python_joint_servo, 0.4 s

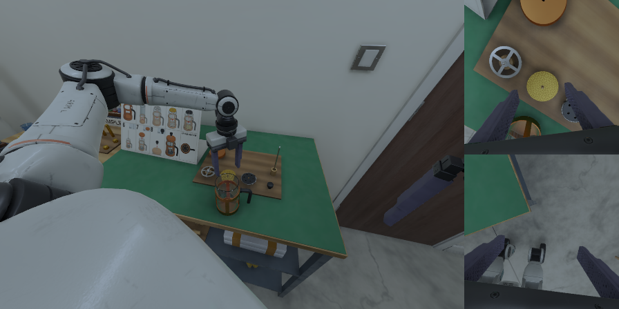R joints 115 34 -93 101 -67 97 -112, 422 -128 235, 0 0 -100, 0 -100 0, 128. L joints 114 64 -123 104 98 -77 107, 439 359 63, -1 0 -100, 95 -32 -1, 80. Torso joints 366. Base. Head 42 40. Camera 133 57 492, 57 51 -64, 67 -74 0
right.servo_j([2.009, 0.588, -1.625, 1.764, -1.176, 1.685, -1.952])
right.gripper.move(0.128)
left.servo_j([1.990, 1.119, -2.155, 1.809, 1.705, -1.341, 1.870])
left.gripper.move(0.080)
torso.move(0.366)
base.move(0.000, 0.000, 0.000)
head.move(0.736, 0.699)

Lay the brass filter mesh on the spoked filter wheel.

left.servo_j([1.976, 1.120, -2.157, 1.814, 1.691, -1.323, 1.877])
head.move(0.733, 0.700)
